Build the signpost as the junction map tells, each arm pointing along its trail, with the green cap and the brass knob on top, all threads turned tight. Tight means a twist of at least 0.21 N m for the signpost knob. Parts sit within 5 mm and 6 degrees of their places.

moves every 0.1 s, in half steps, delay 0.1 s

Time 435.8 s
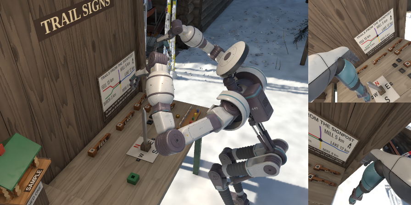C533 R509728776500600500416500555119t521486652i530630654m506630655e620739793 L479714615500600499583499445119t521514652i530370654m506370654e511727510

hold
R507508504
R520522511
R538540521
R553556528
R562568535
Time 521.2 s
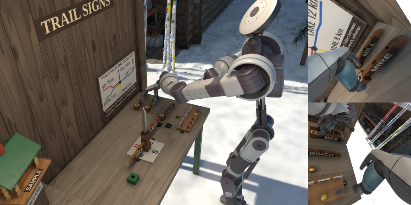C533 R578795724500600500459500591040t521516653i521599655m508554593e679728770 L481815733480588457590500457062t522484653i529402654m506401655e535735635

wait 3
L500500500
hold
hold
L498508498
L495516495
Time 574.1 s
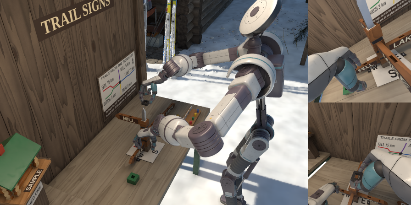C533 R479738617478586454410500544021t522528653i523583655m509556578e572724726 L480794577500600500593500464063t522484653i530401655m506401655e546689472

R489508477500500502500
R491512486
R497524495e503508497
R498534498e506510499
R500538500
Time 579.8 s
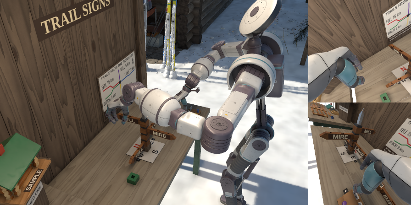C533 R537793658504599484404499473039t521517653i521600654m509554592e627720769 L445725555501600500590500456026t521465653i530419655m506419654e551687467

R579558549514470503500 L483510512e481538518
R577560548513470505500
R566556542511474505500
R553552530509478504500e536488512
R534546520508484502500
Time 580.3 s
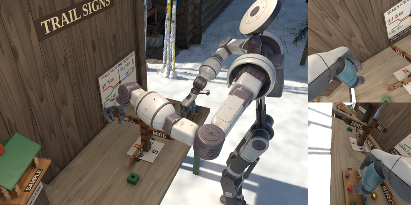C533 R556809671501600497414499448039t521517653i521600654m509554592e642716774 L442726557500600500590500456026t521465653i530419655m506419654e549692470

R518534512506488501500 L496504499
R505518505
R502504500
hold
hold
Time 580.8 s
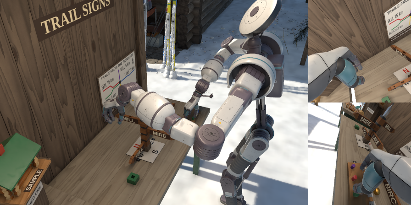C533 R559813673500600500417500444039t521517653i521600654m509554592e643716774 L442726556500600500590500456026t521465653i530419655m506419654e549692470

hold
Ri500499500
Rt500504500i500496500
Rt500507500i500492500
Rt500510500i501490500
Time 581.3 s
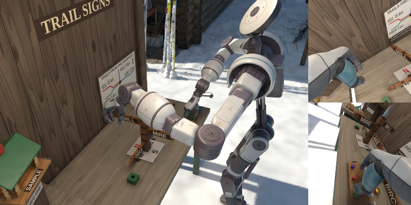C533 R559813673500600500417500444036t521519653i521597654m509554592e643716774 L442727556500600500590500456026t521465653i530419655m506419654e549692470

Rt500502500i500498500
Rt500498500i500501500
Rt500499500i500499500
Rt500504500i500496500
hold
Rt500505500i500496500
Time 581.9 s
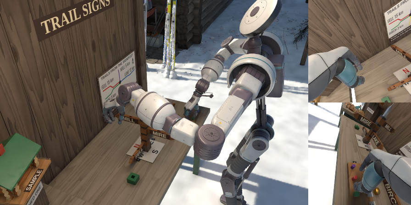C533 R559813673500600500417500444027t521525653i522590654m509554592e643716774 L442727556500600500590500456026t521465653i530419655m506419654e549692470

Rt501506499i501495499
Rt500499500i500501500
Rt500499500i500500501
R500506498t500505499i500494499m500500499
R498514498t500501500i500499500m500500501
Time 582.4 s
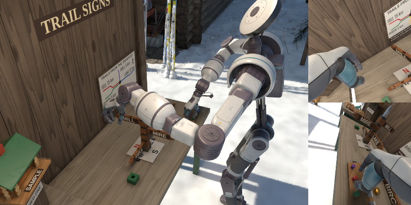C533 R559814673500600500417500444021t522529653i522587655m509554592e643716774 L442726556500600500590500456026t521465653i530419655m506419654e549692470

R498522498
R500526498500502500500
R500528500
R500526500
R500520500
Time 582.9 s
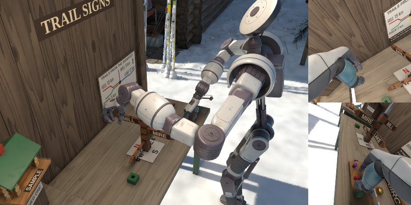C533 R558819672500600500417500445021t521529653i522587655m509554593e642721773 L442727556500600500590500456026t521465653i530419655m506419654e549692470

R502516500
R500508500
hold
hold
R500500500
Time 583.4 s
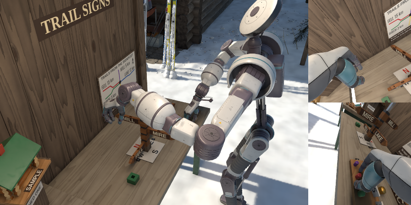C533 R558822672500600500417500445020t521530653i522587655m509554593e643722772 L442727556500600500590500456026t521465653i530419655m506419654e549692470

Rt500503500i500497500
Ri500496500
Rt500504500
Rt500503500i501496500
Rt500503500i501496500
Rt500503500i501496500
Rt500503500i500496500
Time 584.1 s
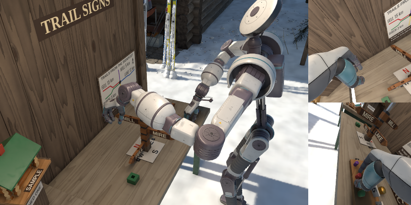C533 R558822672500600500417500445013t522534653i524581655m509554593e643722772 L442727556500600500590500456026t521465653i530419655m506419654e549692470

Rt500503500i500496500
Rt500503500i500496500
Rt499503500i500496500
Rt499504500i500496500
Ri501496500
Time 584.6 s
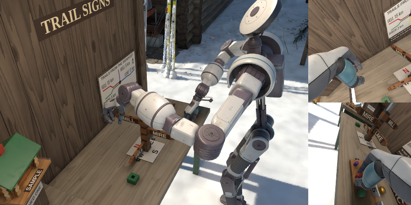C533 R558822672500600500417500445006t521538653i524575655m509554593e643722772 L442727556500600500590500456026t521465653i530419655m506419654e549692470

Rt500501500i500499500
Rt501505498i501494498m500500498
Rt502511497i502489496m500499496
Rt502513496i502487495
R500496500t502513496i502488496m500500496
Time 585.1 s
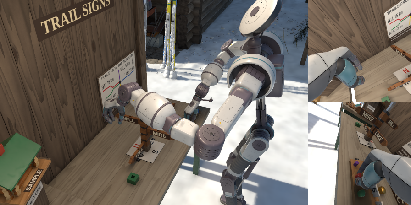C533 R558822672500600500417500445003t521540653i524573654m509554591e643722772 L442727556500600500590500456026t521465653i530419655m506419654e549692470

R500490500m500500496
R500478500m500500496
R500468500m500500496
R499454496e496476509
R498442489500504500500m500500496e492476508
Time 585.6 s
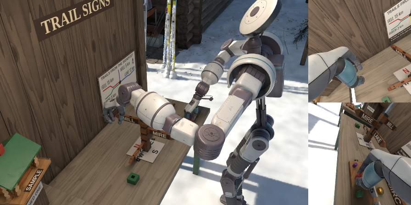C533 R558816672500600500417500445002t521541652i524573654m509554584e643719774 L442727556500600500590500456026t521465653i530419655m506419654e549692470

R490428471500506500500e479484503
R485416449500508500500m500500496e463494494
R475412431500508500500 L500500500
R468418423500510498500
R463428418500510498500m500502499
